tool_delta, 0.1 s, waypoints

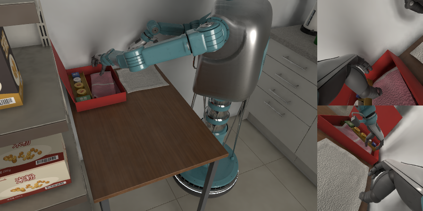R -109 754 1363, -1 100 0, -98 -1 -19, 54, tips 15 12 124, 21 81 125, 4 81 125. L -324 762 1250, -36 92 16, 54 34 -77, 58, tips 16 -8 124, 21 -81 125, 4 -82 125. Base. Camera 827, 3 63 77, 100 -4 0

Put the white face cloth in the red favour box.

R500500499501500500499t500500500i500500500m500500500 L489513459499500500497t499497501i500499500m501499500 B500500500
